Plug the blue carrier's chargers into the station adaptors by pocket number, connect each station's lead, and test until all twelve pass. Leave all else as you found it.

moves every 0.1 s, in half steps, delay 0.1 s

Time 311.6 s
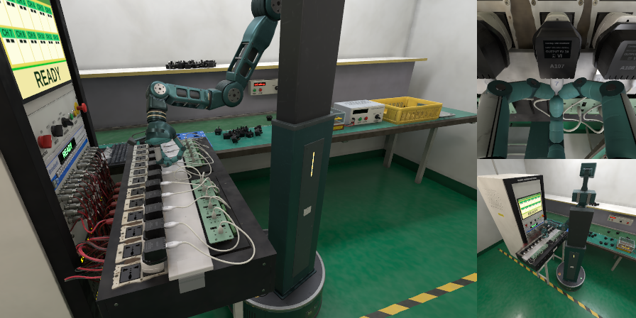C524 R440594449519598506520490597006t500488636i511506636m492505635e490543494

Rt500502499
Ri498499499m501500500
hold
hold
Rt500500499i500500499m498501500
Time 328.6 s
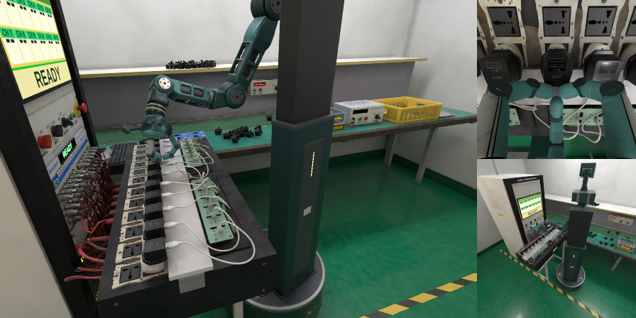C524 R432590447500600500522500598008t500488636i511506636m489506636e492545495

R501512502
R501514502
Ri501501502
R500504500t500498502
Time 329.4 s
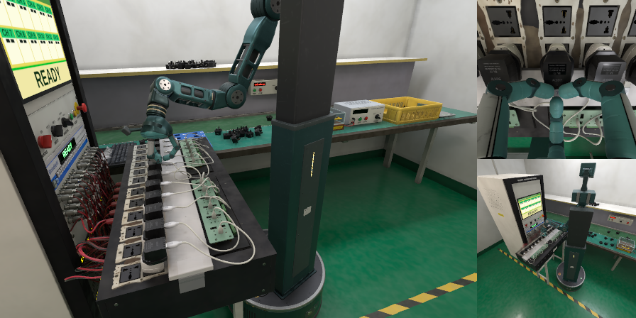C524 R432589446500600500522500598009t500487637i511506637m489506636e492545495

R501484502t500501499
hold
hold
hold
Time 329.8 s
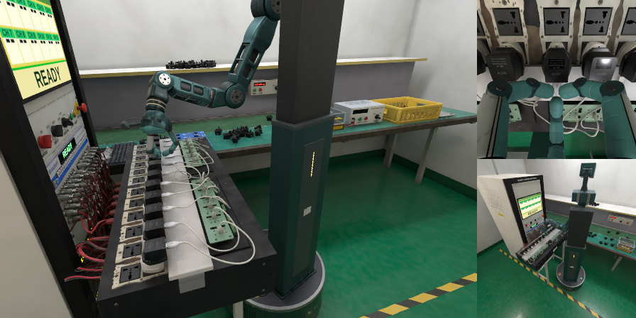C524 R432586447500600500522500598008t500487637i511506636m489506636e492544495

hold
R506502501501500497500t500497500i502501500m498501500
R509502504501500494500t500493500i506504500m494504500
R515506505504500491500
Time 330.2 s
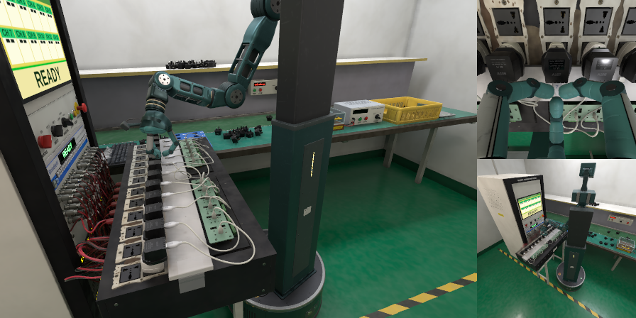C524 R433587447502600500522499598010t500486637i512507636m488507636e492544495

R521508508504500488500
R527512509505500485500
R528512511505500482500
R524514508505500482500
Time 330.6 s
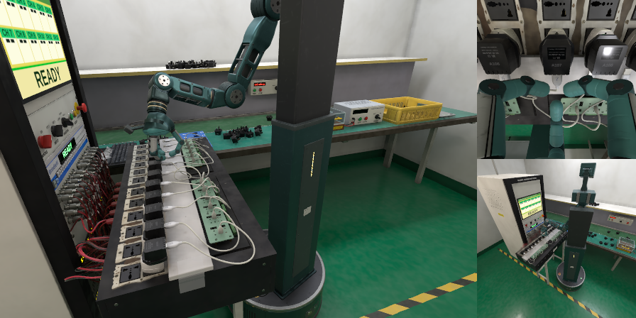C524 R438588448511599503522494597022t500481637i517510636m483510636e491544495

R520514506503500486500
R514518503502500492500
R508520502502500496500
R504520502
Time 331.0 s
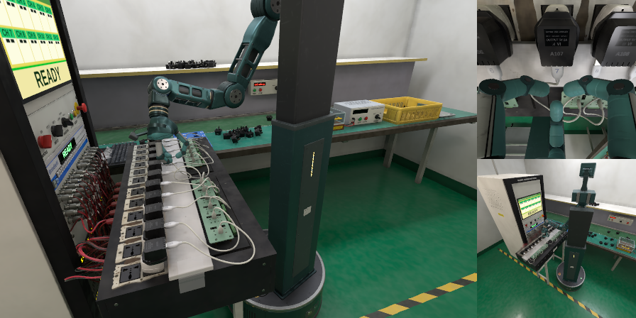C524 R441592450519598506521490597022t500481637i517510636m483510637e491544495

R501518502
R500514500
R500508500
hold
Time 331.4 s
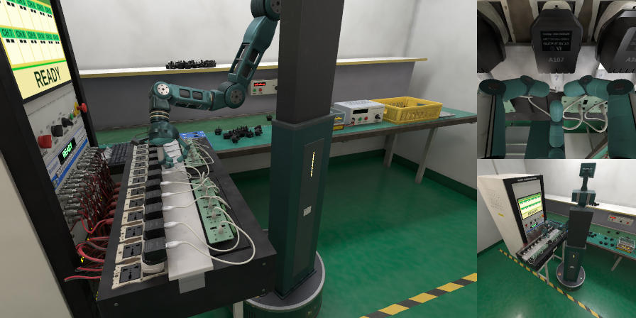C524 R442595450520598506521489597022t500481637i517510636m483510637e492544495

hold
R500500500
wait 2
R500494500
R501488502
R503482505
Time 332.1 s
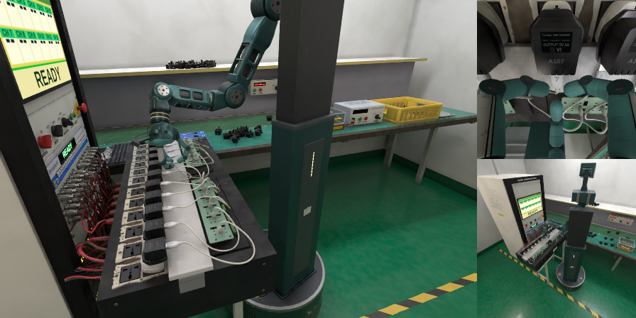C524 R442595450520598506521490597022t500481637i517510636m483510637e492544495

R505478516498500504500
R504478533498500511500
R503482550495500515500
R502488563493500519500
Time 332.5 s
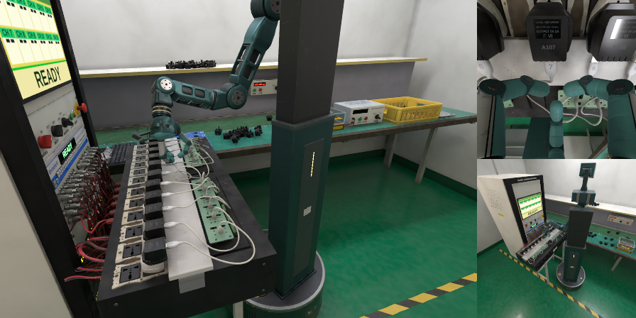C524 R442590454514599505521492597022t500481637i517510636m483510637e496548500

R500494564494500520500
R499498550496500517500
R499500532498500511500
R500500514
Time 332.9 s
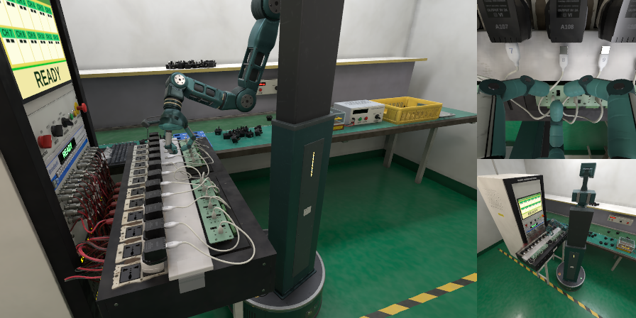C524 R442589466501600500522500598022t500481637i517510636m483510637e504551506

hold
hold
R496508500501500497500
R492518498498500494500
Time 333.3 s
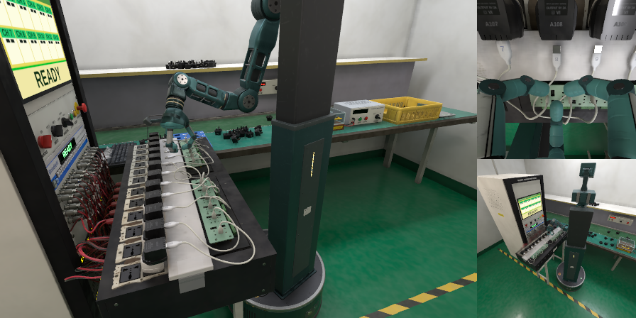C524 R442589467500600500522500598022t500481637i517510636m483510637e504551506

R485530495497500492500
R482536495496498490500
R483536496497498492500
R486532497497500495500
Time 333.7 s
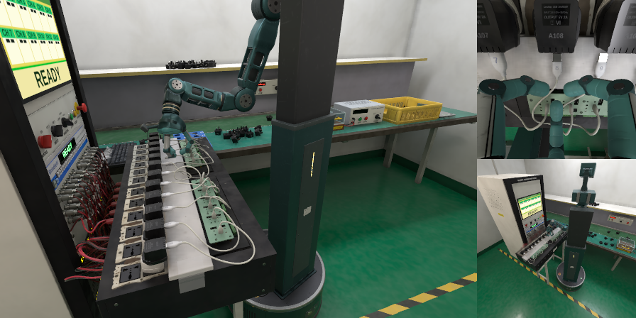C524 R439596466507600498521500598022t500481637i517510636m483510637e500550506

R492528498
R497524499
R500516500500500500500
R500510500
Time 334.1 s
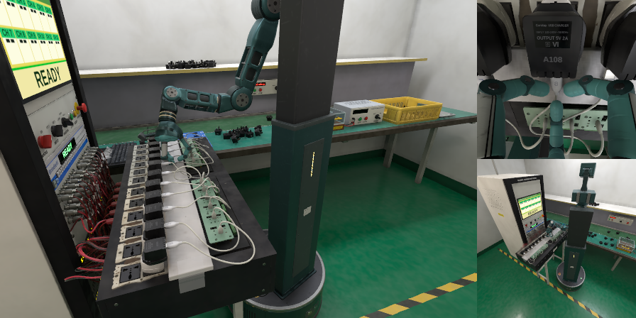C524 R438601466508600497521501598022t500481637i517510636m483510637e499549506

R499506498
hold
hold
Rt500503500i498499500m502499500
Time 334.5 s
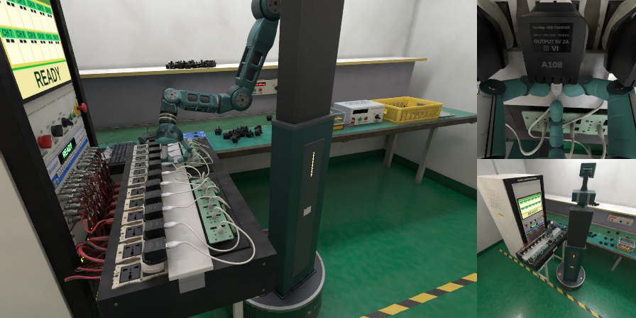C524 R437602466508600497521501598022t500481637i517510636m483510636e499549506

Rt500502499i498499499m502499499
Rt500503498i497498498m504498498
Rt500502498
Rt500502499i498499499m502499499
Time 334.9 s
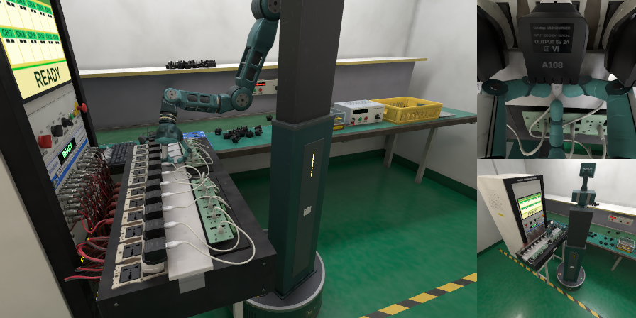C524 R437602466508600497521501598018t500483636i516509636m485509635e499549505

hold
R500500500
hold
hold
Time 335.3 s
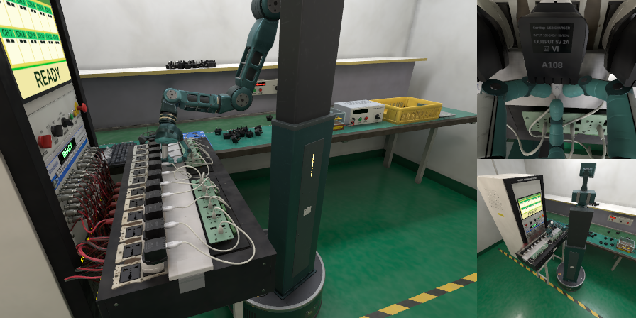C524 R437602466508600497521501598017t500483636i516509636m486508635e499549506

R500498500
R500494500i497498499m501499500
R500488500499502503500
R502486499500504507500t500502499
R504486500497506514500i497498498
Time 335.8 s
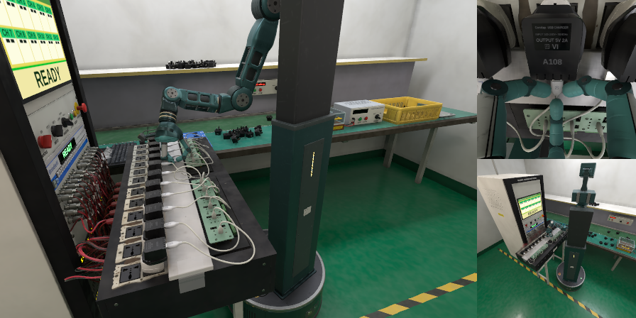C524 R437600466506600497523502597017t500483636i516509636m487507635e500550506

R504486500496508519500
R504488500495510522500
R503490498495510522500
R503490498497510521500
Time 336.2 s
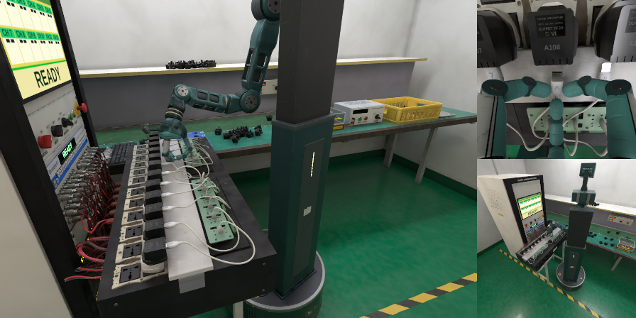C524 R438598465491599493528509595016t500483636i516509636m487507635e509553508

R501490497497508518500
R499494498498506511500
R496498498
hold
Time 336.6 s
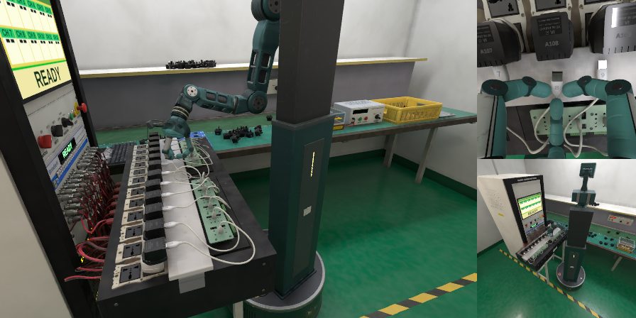C524 R437596465482598493532513594016t500483636i516509636m487507635e514554510

R497500499501500502500
hold
hold
R497500499502500496500
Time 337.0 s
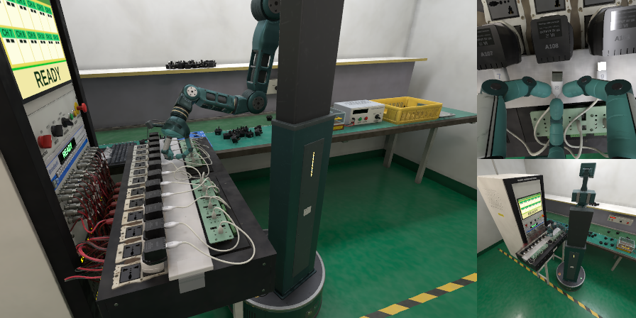C524 R437596465481598493532513594016t500483636i516509636m487507635e514554510

R494498499506500494500
R491498496506498494500
R491498496505498497500
R492498498
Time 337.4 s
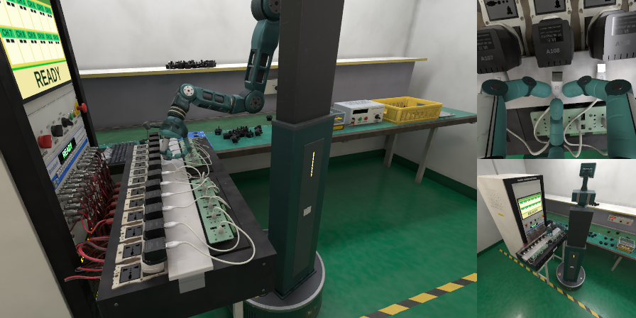C524 R435596464484599497531508595016t500483636i516509636m487507635e510553508

R496500500
R498500501
hold
hold
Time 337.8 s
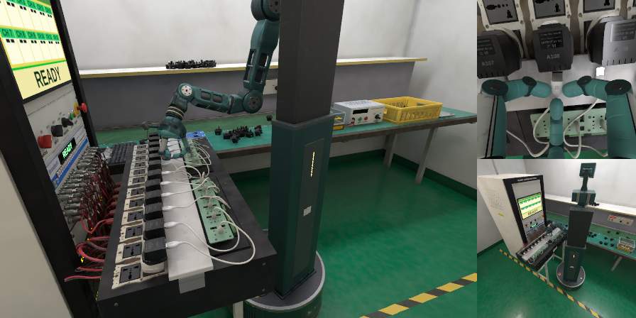C524 R435596464484599497531508595016t500483636i516509636m487507635e509553507

hold
R499500498
R496500498502500499500
R496500498
R496500498
R496502498
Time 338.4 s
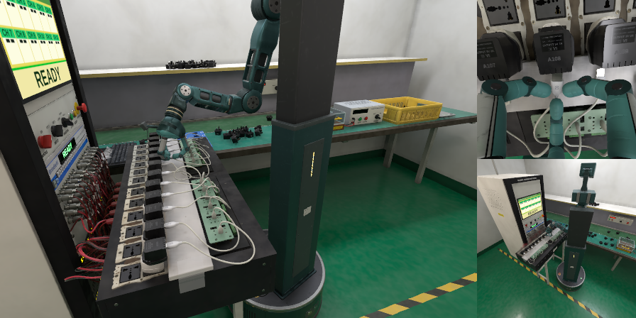C524 R434596464485599498531507595016t500483636i516509636m487507635e508552507

R498502497
R498502497501500497500
R499500498503498493500
R497498499502494489500
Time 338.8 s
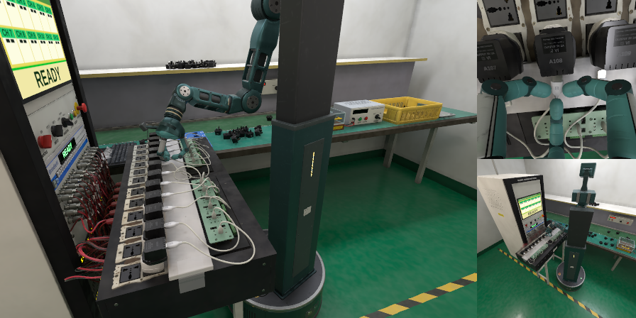C524 R434597463486599498531506595016t500483636i516509636m487507635e507552506

R497496499503494486500
R496494500504494483500
R497494502504492483500
R496494500504492483500
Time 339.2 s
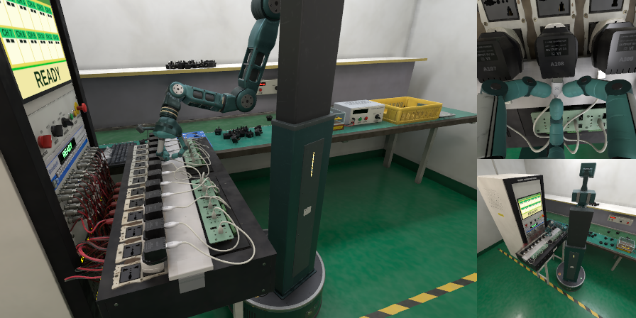C524 R434596464497600500527501596016t500483636i516509636m487507635e500550504

R496494500504492483500t500503498
R496494500505492482500i496498498m501499499
R497494502505494485500t500504498
R497494502502496489500m502499499
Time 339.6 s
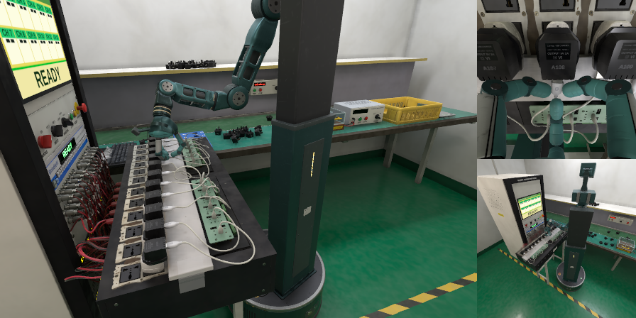C524 R434595464509600504521494598016t500483636i516509636m488507635e492546502

R496496500503498493500
Rt500503498
Rm499500500
Rt500502499i497498498
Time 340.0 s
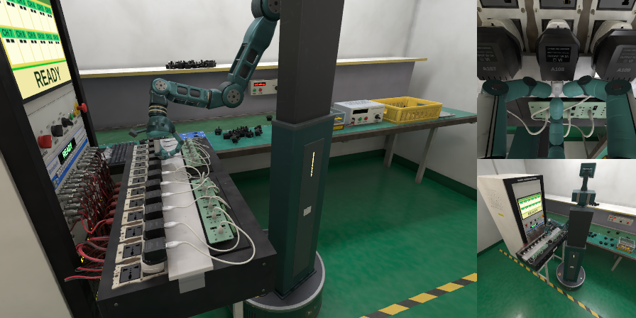C524 R433594464513599505520492598015t500484636i516509637m489506634e490545501

Rm498501501
Rt500501499i498499498
R497498499t500502498i496498497m501500500
Rt500503498i495497496m502499499
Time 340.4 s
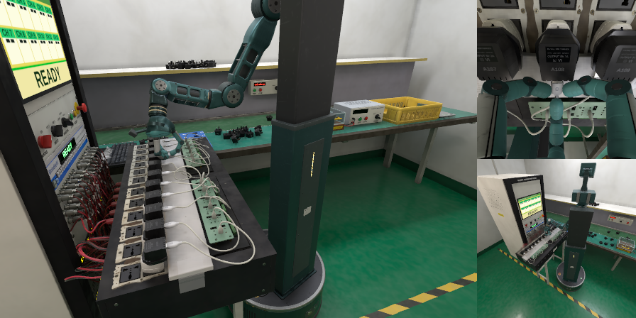C524 R433594464513599505520492598016t500484636i516509637m488507635e490545501

R494496499t500504497i494496496m503498498
R492498498499500498500
R491498496t500505497i493496495m502499498
Rt500506496i492495494m503499498
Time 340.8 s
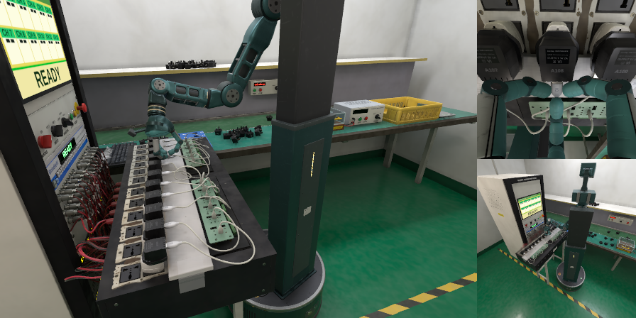C524 R432594464514599505520492598014t500483636i516509636m490506633e489544501

Rt500507496i490495494m503498498
Rt500508495i489494493m504498498
Rt500509494i489494492m503498498
hold
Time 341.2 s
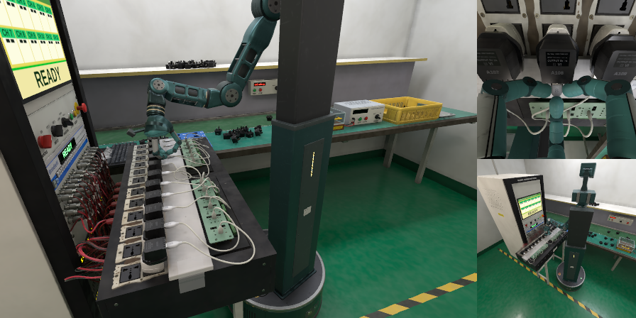C524 R432594464514599505520492598011t500484636i515509637m494503631e489544501

Rt500508494i489494492
Rt500505496i493496495m499500500
R500500500t500502499i498499499
R506500501t500499500i501500500
R512504504501502497500t500498500i501501500m498501500
R519508507503502493500t500497500i502501500
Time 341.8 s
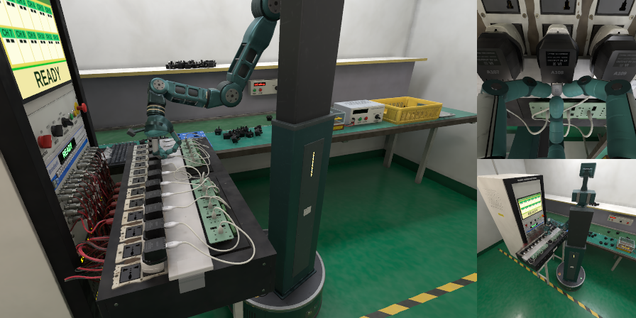C524 R433594464514599505520493598011t500483636i516509637m494503630e490545501

R519510507504502491500t500497500i503501500m494503502
R518510505502502492500i501500500m492504504
R509506504m492505505
R504502502501500497500
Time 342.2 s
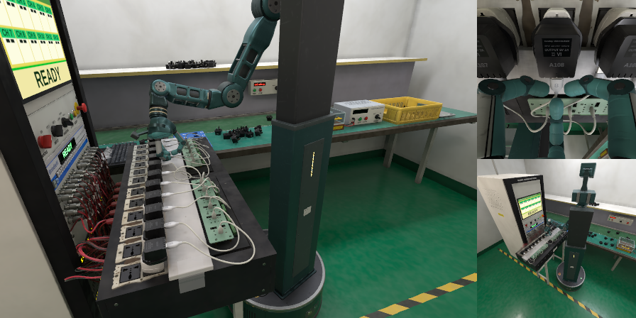C524 R436595465519598506521490597019t500480636i518510637m488507632e490545501

Rm496502503
hold
Rt500504500i497498500m501499501
R499500498t500506500i495497500m504498501
